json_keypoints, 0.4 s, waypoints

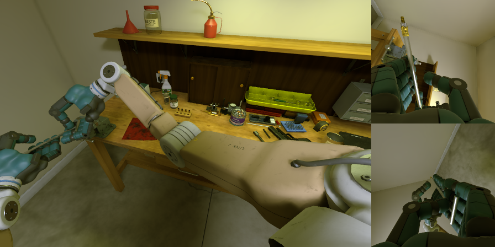R 663 165 340, 5 85 -52, -12 -51 -85, 0, tips 0 23 153, 43 39 184, 14 39 184, -14 39 184, -43 39 184. L 675 267 315, 100 -9 2, 1 29 96, 22, tips 0 -10 166, 43 -57 185, 14 -57 185, -14 -57 185, -43 -57 185. Camera 97 -37 694, 67 -36 -65, -46 -89 0
{"right": {"points": [656.5, 62.3, 402.7, 663.8, 169.8, 348.8, 661.4, 159.5, 331.8], "thumb": [0.0, 23.2, 152.6], "index": [42.7, 38.6, 183.5], "middle": [14.2, 38.6, 183.5], "ring": [-14.2, 38.7, 183.5], "little": [-42.7, 38.6, 183.5]}, "left": {"points": [555.8, 277.1, 312.7, 675.5, 272.9, 335.2, 675.2, 260.7, 295.0], "thumb": [0.0, -9.6, 166.2], "index": [42.7, -57.4, 185.5], "middle": [14.2, -57.4, 185.5], "ring": [-14.2, -57.4, 185.5], "little": [-42.7, -57.4, 185.5]}}

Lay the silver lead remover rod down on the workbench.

{"right": {"points": [656.4, 62.7, 403.7, 663.8, 169.9, 349.5, 661.5, 159.6, 332.5], "thumb": [0.0, 28.1, 147.7], "index": [42.7, 33.0, 183.8], "middle": [14.2, 33.0, 183.8], "ring": [-14.2, 32.5, 183.8], "little": [-42.7, 33.0, 183.8]}, "left": {"points": [555.9, 277.2, 312.8, 675.7, 277.9, 351.5, 675.2, 255.9, 278.6], "thumb": [0.0, 13.0, 177.8], "index": [42.7, -69.1, 184.6], "middle": [14.2, -69.1, 184.6], "ring": [-14.2, -69.1, 184.6], "little": [-42.7, -69.1, 184.6]}}
